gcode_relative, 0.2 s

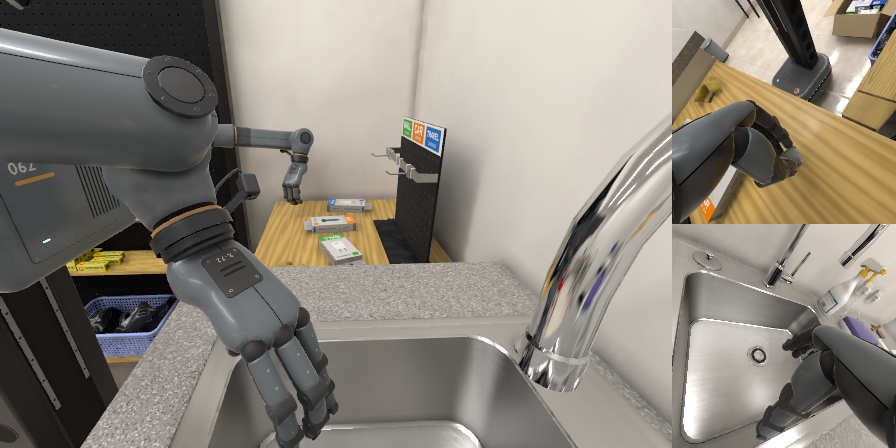R 521 -262 192, 0 0 -100, 82 -57 0, 96, tips 17 -13 122, 29 106 123, 6 107 125, -18 107 121. L 382 614 69, 9 26 -96, 30 91 27, 16, tips 16 -30 123, 25 -62 124, 6 -62 125, -13 -57 121. Base. Camera 593 -466 440, -5 92 -40, 100 5 0

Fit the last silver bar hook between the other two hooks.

T2 G91 G1 X0.0 Y0.0 Z0.0 A0.0 B0.0 C0.0 S1.0
